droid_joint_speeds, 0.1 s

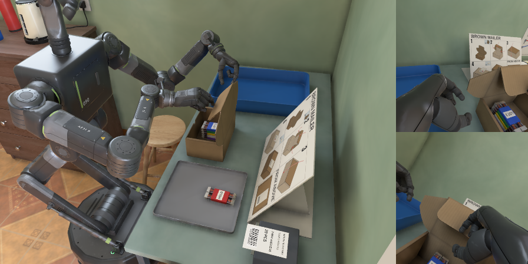R joints 77 8 -91 111 -7 -84 95, 486 142 949, 60 32 -73, 74 12 66, 15, tips 15 25 124, 15 67 125, 7 43 74, -10 41 66, -21 39 59. L joints 35 28 24 95 66 -96 12, 518 342 945, 6 -70 -71, -100 0 -9, 16, tips 15 -25 124, 15 -68 125, 6 -44 74, -10 -40 66, -21 -39 60. Torso joints 238. Base. Camera 770 -780 1617, -26 73 -63, 95 30 -5

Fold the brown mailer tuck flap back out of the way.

[0.09, 0.13, 0.11, -0.30, 0.78, 0.73, -0.21, 0.85, 0.000, 0.000, 0.000, 0.000, 0.000, 0.000, 0.000, 0.000, 0.000, 0.000, 0.000, 0.000, 0.000, 0.000, 0.000, 0.42, -0.07, -0.34, -0.50, -0.19, 0.22, -0.09, 0.84, 0.000, 0.000, 0.000, 0.000, 0.000, 0.000, 0.000, 0.000, 0.000, 0.000, 0.000, 0.000, 0.000, 0.000, 0.000, -0.007, 0.000, 0.000, 0.00]
